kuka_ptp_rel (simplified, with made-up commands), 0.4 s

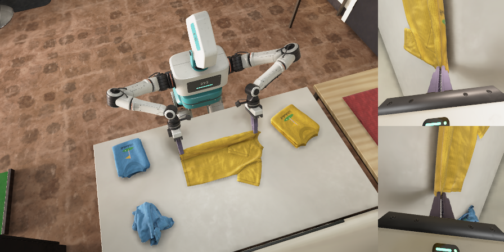R joints 136 57 -124 130 -96 69 -19, 460 -231 85, 50 0 -87, 87 1 50, 4. L joints 137 52 -124 131 -95 68 -13, 455 212 84, 50 0 -87, -87 -1 -50, 4. Torso joints 200. Base. Camera 1015 -242 1344, -49 7 -87, 26 96 -7

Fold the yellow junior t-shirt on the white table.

R: PTP_REL {A1 -2.73, A2 2.70, A3 -1.16, A4 5.90, A5 0.27, A6 1.48, A7 2.70}
R: GRIP(3.1)
L: PTP_REL {A1 -2.45, A2 1.49, A3 -1.62, A4 5.93, A5 0.06, A6 0.45, A7 3.73}
L: GRIP(5.6)
SET_torso({t1 1.0})
